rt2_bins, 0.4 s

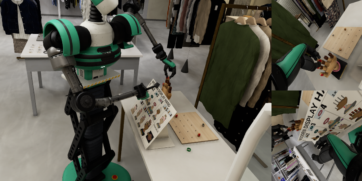R 124 291 276, -78 63 4, 25 37 -90, 28, tips 15 25 124, 21 69 125, 4 68 125, -12 69 122, -28 71 109. L 122 580 273, 5 2 -100, -86 -50 -6, 8, tips 15 -34 124, 24 -57 125, 6 -57 125, -10 -40 66, -21 -39 59. Base. Camera 909 -697 937, -57 67 -48, 72 69 10

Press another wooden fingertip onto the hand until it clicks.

0 128 128 128 128 128 128 180 128 128 128 128 128 128 128 128 128 128 128 128 128 128 128 128 128 124 128 128 128 255 128 124 127 128 131 127 128 131 127 128 128 124 129 127 124 128 128 128
